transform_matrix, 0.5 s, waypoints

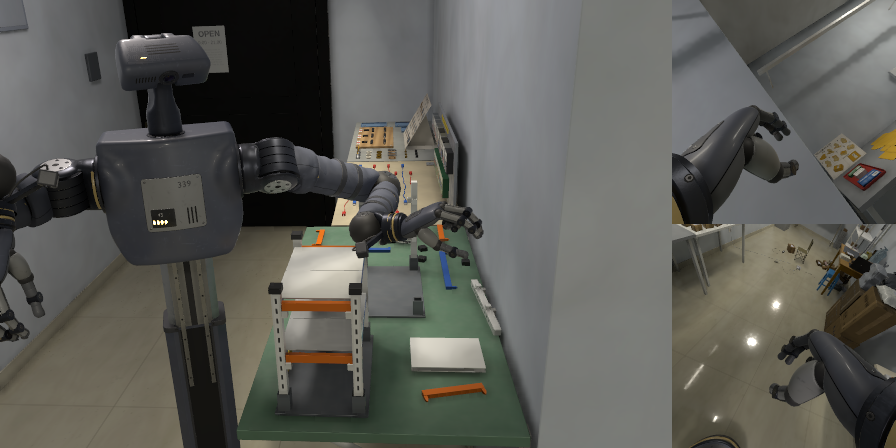R 532 -210 475, 1 28 -96, 94 -32 -8, 40, tips 15 20 125, 24 74 125, 6 75 125, -10 40 67, -22 39 59. L 397 548 438, 53 72 -44, -33 -30 -89, 41, tips 15 -19 124, 24 -75 126, 6 -74 126, -10 -40 66, -21 -39 59. Base. Camera 1392 55 903, -91 21 -36, 24 97 -4
right matrix: 0.328 0.945 0.012 0.532 0.905 -0.318 0.282 -0.210 0.270 -0.081 -0.959 0.475; gripper: 0.040; thumb: 0.015 0.020 0.125; index: 0.024 0.074 0.125; middle: 0.006 0.075 0.125; ring: -0.010 0.040 0.067; little: -0.022 0.039 0.059
left matrix: 0.778 -0.331 0.534 0.397 -0.623 -0.300 0.722 0.548 -0.079 -0.895 -0.440 0.438; gripper: 0.041; thumb: 0.015 -0.019 0.124; index: 0.024 -0.075 0.126; middle: 0.006 -0.074 0.126; ring: -0.010 -0.040 0.066; little: -0.021 -0.039 0.059
base: 0.000 0.000 0.000

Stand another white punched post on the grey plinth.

right matrix: 0.331 0.944 0.009 0.532 0.905 -0.320 0.282 -0.210 0.269 -0.085 -0.959 0.475; gripper: 0.038; thumb: 0.015 0.020 0.124; index: 0.024 0.073 0.125; middle: 0.006 0.074 0.125; little: -0.021 0.038 0.059
left matrix: 0.777 -0.332 0.535 0.396 -0.624 -0.296 0.723 0.548 -0.082 -0.896 -0.437 0.438; ring: -0.010 -0.041 0.065; little: -0.022 -0.039 0.059
base: -0.133 0.000 -0.002
